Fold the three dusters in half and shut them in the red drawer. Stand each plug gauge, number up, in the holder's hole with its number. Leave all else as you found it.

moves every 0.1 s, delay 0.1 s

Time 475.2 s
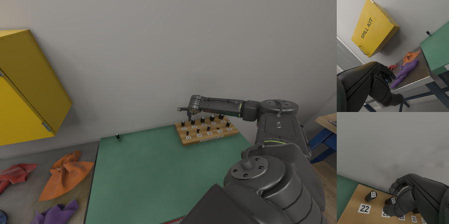C540 R531631398500600501513499599033t513517605i520562605m505562606r492534555l482533550e583565326 L413638230468587538555550433040t513486605i518434605m503435605r489435602l477433592e407572142 E460540

R450499481500488500500
R449499481500488500500
R448499481500488500500
R447499482500488500500
R447499482500488500500e473516511
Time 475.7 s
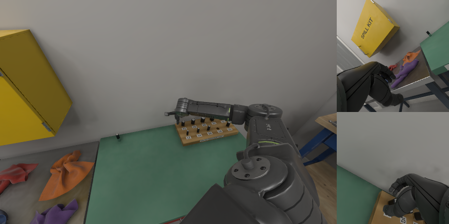C540 R510631391500600500496500600033t513517605i520562605m505562606r492534555l482533550e576571329 L413638230468587538555550433040t513486605i518434605m503435605r489435602l477433592e407572142 E460540

R447500483500488500500
R446499483500490500500
R446499484500492501500
R446499485500493501500
R446499486500494501500
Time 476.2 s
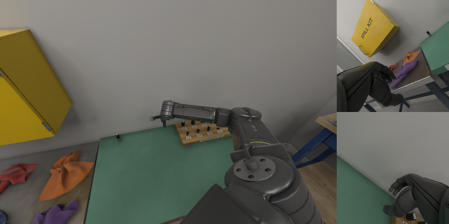C540 R490631385500600500483500599033t513517605i520562605m505562606r492534555l482533550e566578333 L413638230468587538555550433040t513486605i518434605m503435605r489435602l477433592e407572142 E460540

R446499486500495500500
R446499487500495500500
R447499488500495500500
R447499488500495500500
R449499489500495500500e455506503
